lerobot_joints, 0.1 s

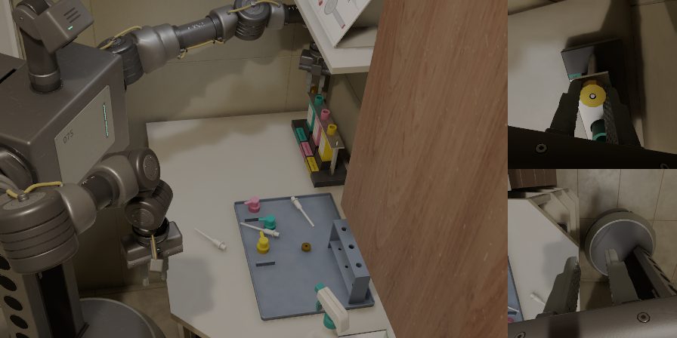R joints 127 32 -109 132 -70 24 53, 400 -204 276, 0 0 -100, -68 -73 0, 28. L joints 102 57 -122 30 -85 22 159, 468 729 165, -1 0 -100, 99 12 -1, 25. Torso joints 777. Base. Camera 827 -928 1327, -23 71 -67, 93 36 6
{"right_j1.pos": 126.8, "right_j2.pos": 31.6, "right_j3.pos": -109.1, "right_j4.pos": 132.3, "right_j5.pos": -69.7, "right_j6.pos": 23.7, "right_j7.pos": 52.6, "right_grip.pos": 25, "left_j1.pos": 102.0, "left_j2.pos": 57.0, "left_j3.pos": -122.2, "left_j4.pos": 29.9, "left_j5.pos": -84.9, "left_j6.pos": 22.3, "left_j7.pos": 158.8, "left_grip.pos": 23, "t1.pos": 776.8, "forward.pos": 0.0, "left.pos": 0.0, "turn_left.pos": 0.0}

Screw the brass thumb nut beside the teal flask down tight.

{"right_j1.pos": 126.8, "right_j2.pos": 31.6, "right_j3.pos": -109.2, "right_j4.pos": 132.2, "right_j5.pos": -69.7, "right_j6.pos": 23.7, "right_j7.pos": 52.5, "right_grip.pos": 25, "left_j1.pos": 102.1, "left_j2.pos": 56.8, "left_j3.pos": -122.6, "left_j4.pos": 29.7, "left_j5.pos": -84.8, "left_j6.pos": 22.6, "left_j7.pos": 158.7, "left_grip.pos": 0, "t1.pos": 776.9, "forward.pos": 0.0, "left.pos": 0.0, "turn_left.pos": 0.0}
